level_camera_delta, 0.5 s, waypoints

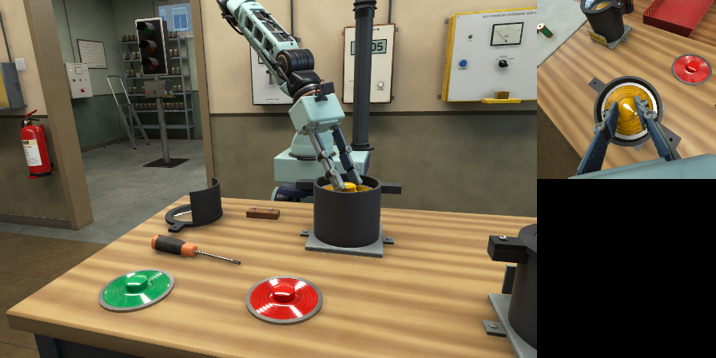R 148 208 691, 32 82 -47, -84 1 -55, 35. Camera 341, -1 28 96, 100 4 0

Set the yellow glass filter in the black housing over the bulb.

R500505499500500500492
